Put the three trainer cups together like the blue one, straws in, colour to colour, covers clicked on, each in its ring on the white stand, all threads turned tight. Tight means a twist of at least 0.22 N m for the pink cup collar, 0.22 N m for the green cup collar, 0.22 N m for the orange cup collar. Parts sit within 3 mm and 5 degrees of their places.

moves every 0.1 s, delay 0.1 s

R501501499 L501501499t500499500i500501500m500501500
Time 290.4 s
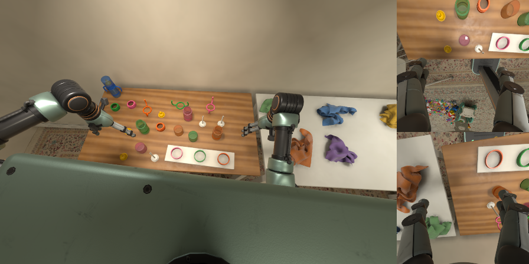C566 R574658320500600500401500512126t500425646i512574647m488574647e565626245 L417641314500600500599500488126t500575645i512426647m488426647e369569252

R500504502500501500500 L504500500499498498500t500491500i500509500m500509500
R499508506500504500500 L509500501498494495500t500488500i500512500m500512500
R496516513500507500500 L518499503496488490500t500489500i500511500m500511500
R494525520500511500500 L529498506493483484500t500492500i500511500m500511500
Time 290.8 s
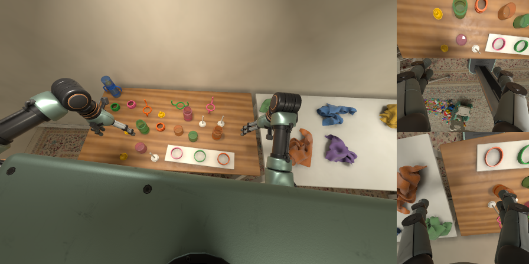C566 R574660322500600500401500516126t500425646i512574647m488574647e565625246 L420641314505600498600495494112t500565646i512436647m488436647e370573252

R491534527501515500500 L541496509490480478500t500493500i500511500m500511500
R487540530501517501500 L550495511487478474500t500494500i500511500m500511500
R485539528501516500500 L554496511485480471500t500494500i500511500m500511500
R485535524501515500500 L555497510485482468500t500494500i500504500m500504500
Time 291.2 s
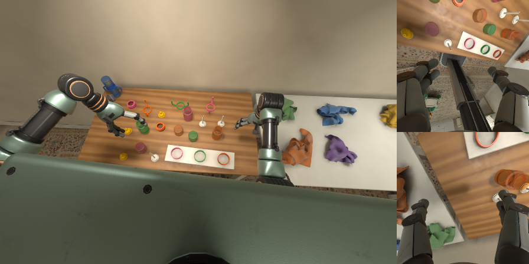C566 R568677335500600499408500539126t500425646i512574647m488574647e560623256 L442639319546588487586460531089t500556646i512450647m488450647e384598253

R487527517501511500500 L553500510485485467500t500493500i500504500m500504500
R490519511501508500500 L551505510485487466500t500492500i500504500m500504500
R495510505 L549509510486489466500t500499500
L549511511486490465500t500485499i500515499m500515499
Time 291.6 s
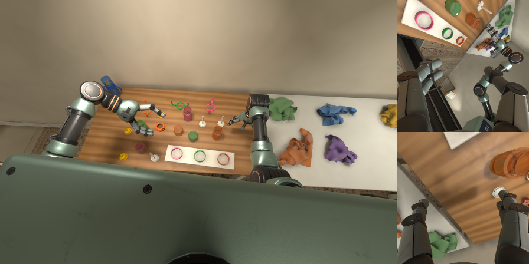C566 R564685341500600500414500550126t500425646i512574647m488574647e558620262 L464639324585551484550435557077t500549646i512455647m488455647e402613254

L547511510487493467500t500498500i500501500m500501500
R501501499 L543511507489495471500t500498500
L535509504491496477500t500503500
L524506502494497485500
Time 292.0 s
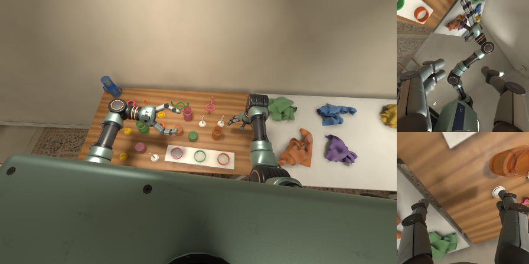C566 R563685341500600500414500550126t500425646i512574647m488574647e557620261 L482642328599507487515432572070t500545646i512457647m488457647e421622257

L512503500497498492500
hold
L500501498
R500501499500501500500 L500501499
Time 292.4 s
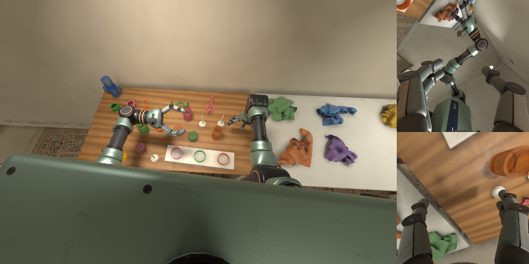C566 R563685341500600500413500550126t500425646i512574647m488574647e557620261 L486642328599500489508433574071t500545646i512456647m488456647e425623258

hold
hold
hold
R501500499
hold
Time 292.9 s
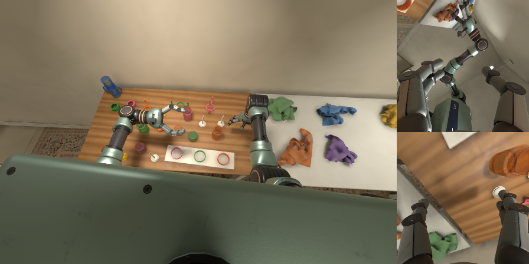C566 R563685341500600500414500551126t500425646i512574647m488574647e557620261 L486642328599500489509433574071t500545646i512456647m488456647e425623258

R501500498 L500501497
R501501498
hold
hold
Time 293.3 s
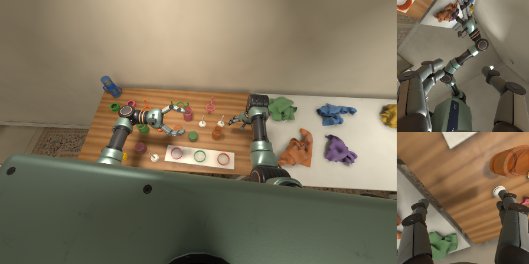C566 R564685341500600500414500551126t500425646i512574647m488574647e558620261 L486643328599500489509433574071t500545646i512456647m488456647e425623257

hold
B503502503
B509509509
B518518519
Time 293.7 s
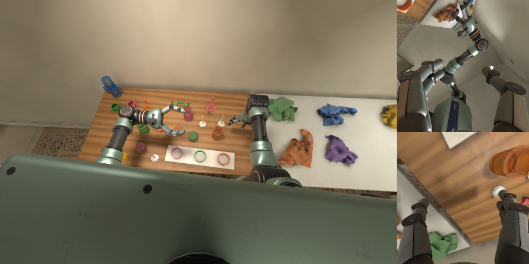C566 R563685341500600500414500551126t500425646i512574647m488574647e557621261 L485642328599500489509433574071t500545646i512456647m488456647e425623258

B528527528
B535533535
B541540541
B545545546
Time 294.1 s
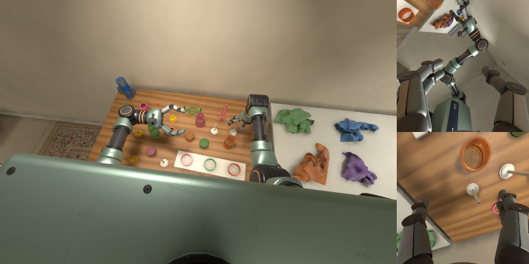C566 R563685341500600500414500551126t500425646i512574647m488574647e559620259 L485642328599500489509433574071t500545646i512456647m488456647e427623257

B546547548
B545545547
B544544546
B539539541
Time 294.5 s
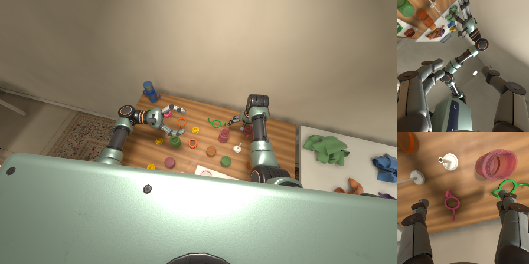C566 R564685340500600500414500551126t500425646i512574647m488574647e560620257 L486643327599500489509433574071t500545646i512456647m488456647e428623255

B534534536
B527526529
B519518520
B509509510
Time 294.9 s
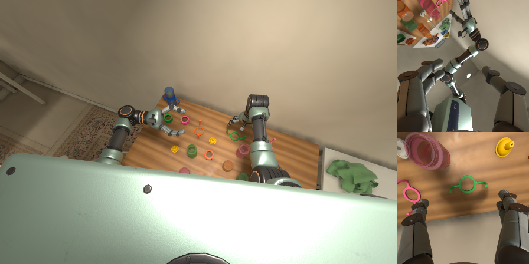C566 R564685340501600500414501551126t500425646i512574647m488574647e559620259 L486643327599500489508433574071t500545646i512456647m488456647e426623255

hold
hold
hold
hold
